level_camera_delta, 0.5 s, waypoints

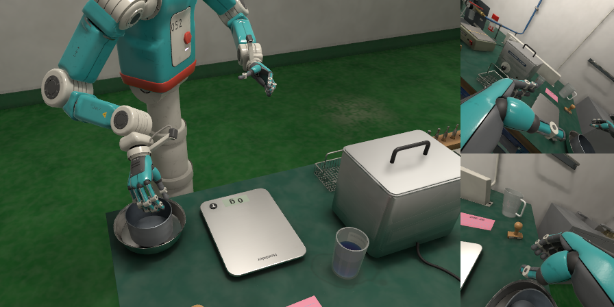R -128 497 545, 48 85 -23, -16 -17 -97, 24, tips 10 14 82, 14 48 83, 3 48 83, -8 49 80, -18 50 73. L 59 421 888, -45 4 -89, -89 -14 44, 63, tips 10 8 81, 14 -69 82, 3 -70 83, -8 -70 80, -19 -69 68. Camera 641, 0 58 81, 100 0 0

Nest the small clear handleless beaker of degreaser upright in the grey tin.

R600440490502488495514t500493500i500507500m500507500r500507500l500507499 L500500501
